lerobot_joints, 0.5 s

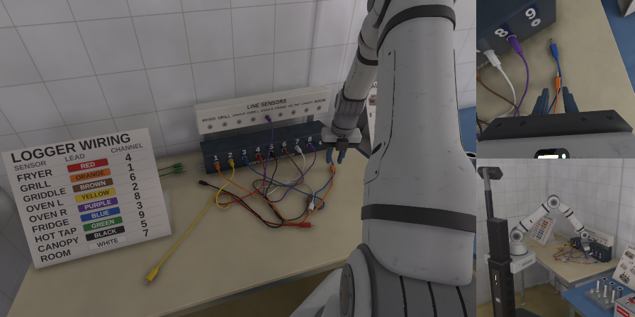R joints 54 43 100 2 29 -8, 409 -465 56, 9 -10 -99, -73 -68 0, 27. Torso joints 561. Base. Camera 70 199 568, 65 -49 -58, -63 -78 -5
{"j1.pos": 53.5, "j2.pos": 42.7, "j3.pos": 100.3, "j4.pos": 2.2, "j5.pos": 29.4, "j6.pos": -8.3, "grip.pos": 24, "t1.pos": 561.1, "forward.pos": 0.0, "left.pos": 0.0, "turn_left.pos": 0.0}

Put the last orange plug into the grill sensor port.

{"j1.pos": 53.5, "j2.pos": 45.0, "j3.pos": 99.1, "j4.pos": 0.9, "j5.pos": 28.1, "j6.pos": -2.8, "grip.pos": 20, "t1.pos": 561.0, "forward.pos": -0.1, "left.pos": 0.0, "turn_left.pos": 0.0}
